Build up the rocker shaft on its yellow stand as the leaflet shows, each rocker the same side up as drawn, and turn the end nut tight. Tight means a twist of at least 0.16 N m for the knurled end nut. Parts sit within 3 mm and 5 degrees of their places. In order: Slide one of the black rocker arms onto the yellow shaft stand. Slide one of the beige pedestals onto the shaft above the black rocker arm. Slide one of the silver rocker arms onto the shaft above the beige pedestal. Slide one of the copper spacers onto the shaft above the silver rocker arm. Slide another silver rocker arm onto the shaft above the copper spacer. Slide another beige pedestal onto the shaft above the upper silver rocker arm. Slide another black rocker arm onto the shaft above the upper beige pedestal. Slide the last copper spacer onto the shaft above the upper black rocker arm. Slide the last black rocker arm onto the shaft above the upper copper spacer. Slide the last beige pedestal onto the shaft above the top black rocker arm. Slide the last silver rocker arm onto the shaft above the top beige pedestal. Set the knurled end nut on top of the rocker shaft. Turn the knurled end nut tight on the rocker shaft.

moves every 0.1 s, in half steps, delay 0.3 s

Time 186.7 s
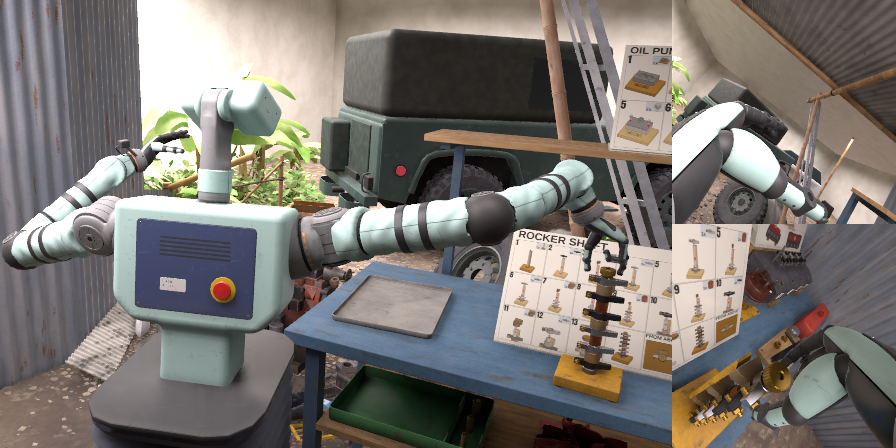C515 R646596529500600500597500477033t513508605i513571606m506537562e569561483 L398555635599485508513537408081t513510603i518411604m503411605e323614562

R475496499i500495500
R476496508
R478496517i501495500
R485496522i502494500
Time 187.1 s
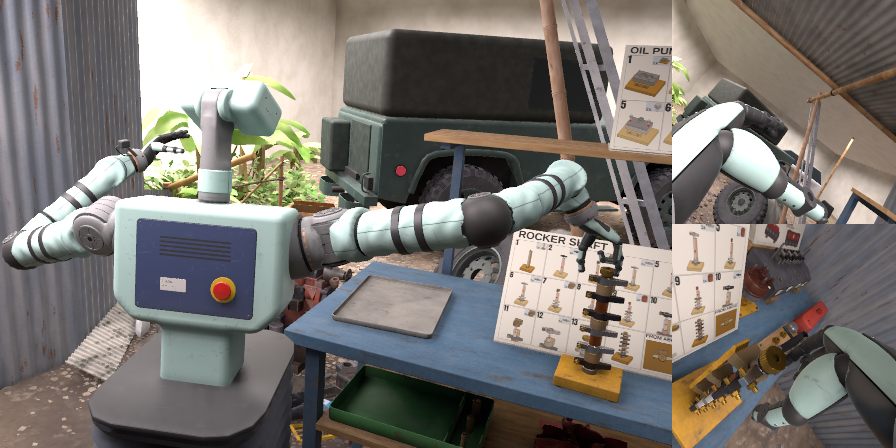C515 R641596526500600500597500476034t513508605i512573605m506537562e566560478 L398555635599485508513537408081t513510603i518411604m503411605e323614562

R494496528
R504498529i503497500e514506520
R514500525i503502500
R521500517
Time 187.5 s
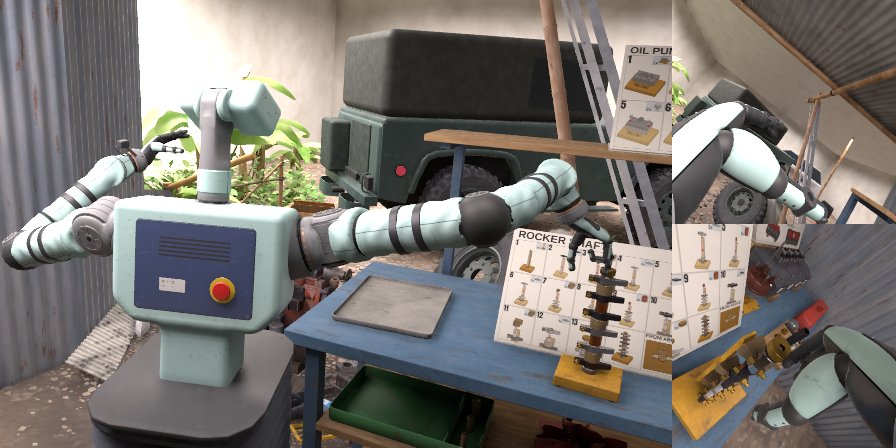C515 R637595528500600500597500476033t513508605i511570605m506537562e566560478 L398555635599485508513537408081t513510603i518411604m503411605e324614562

R524500505i501505501
R524498494i500506501
R521496485i499507501
R516496480
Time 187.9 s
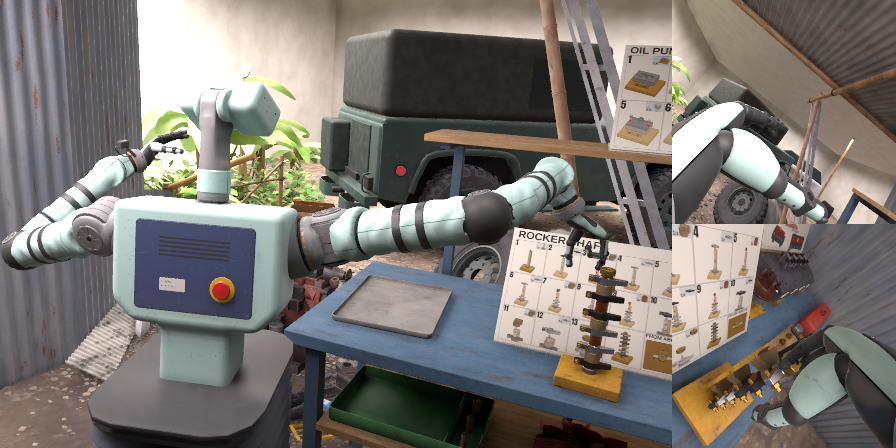C515 R640596535499600500597500477030t513508605i514565605m506537562e569560484 L398555636599485508513537408081t513510603i518411604m503411605e323614562

R509496476i499505500
R504496472i499503499
R512496479i498501499
R521496489i498499499
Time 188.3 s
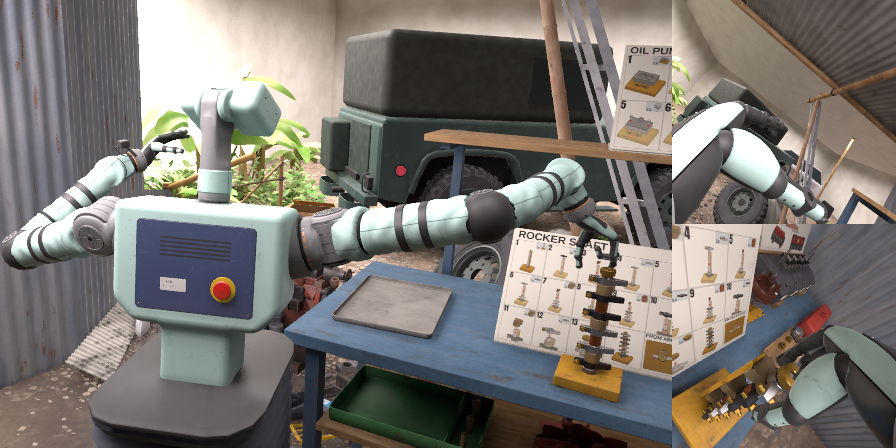C515 R644596533499600500597501477033t513508605i515571606m506537562e569560485 L398555635599485508513537408081t513510603i518411604m503411605e323613562

R517498496i499498500
hold
Ri500498500
hold
